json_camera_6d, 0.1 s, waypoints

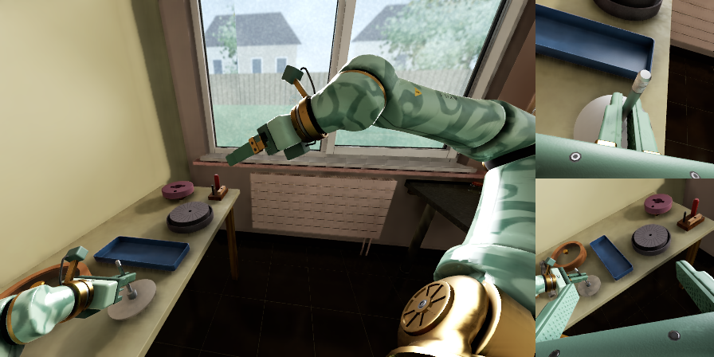R -31 -56 374, -72 26 64, 55 -34 76, 110. L -384 271 488, 5 23 97, 100 3 -6, 8. Base. Head -44 23. Camera 552, 0 -92 -40
{"right": {"position": [-0.031, -0.056, 0.374], "rotation": [-0.418, -0.903, -0.097, 0.553, -0.337, 0.762], "gripper": 0.110}, "left": {"position": [-0.384, 0.271, 0.488], "rotation": [0.045, -0.973, 0.225, 0.998, 0.031, -0.062], "gripper": 0.008}, "base": [0.000, 0.000, 0.000], "head": [-0.767, 0.410]}

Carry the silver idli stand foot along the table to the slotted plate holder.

{"right": {"position": [-0.030, -0.056, 0.373], "rotation": [-0.417, -0.904, -0.099, 0.553, -0.338, 0.762], "gripper": 0.110}, "left": {"position": [-0.384, 0.241, 0.475], "rotation": [0.044, -0.977, 0.207, 0.997, 0.031, -0.069], "gripper": 0.000}, "base": [0.000, -0.001, -0.001], "head": [-0.767, 0.410]}
